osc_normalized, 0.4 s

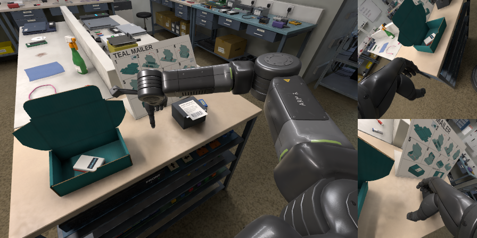R 532 -238 111, 0 0 -100, 86 -51 0, 78, tips 15 0 125, 21 93 126, 4 93 125, -12 93 122, -27 95 107. L 387 311 153, 0 0 -100, -77 64 0, 48, tips 15 -15 124, 21 -78 125, 4 -78 125, -12 -79 122, -27 -81 109. Base. Head -33 42. Camera 69 -45 551, 61 -41 -68, -55 -84 1

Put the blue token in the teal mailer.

[0.124, -0.576, -0.016, -0.006, -0.002, 0.129, -0.62, 0.000, 0.000, 0.000, 0.000, 0.000, 0.000, 0.000, 0.000, 0.000, 0.000, 0.000, 0.000, 0.000, 0.000, 0.000, -0.001, -0.004, 0.002, 0.000, 0.000, 0.000, 0.01, 0.000, 0.000, 0.000, 0.000, 0.000, 0.000, 0.000, 0.000, 0.000, 0.000, 0.000, 0.000, 0.000, 0.000, 0.000, 0.000, 0.000, 0.000, 0.000, 0.000]
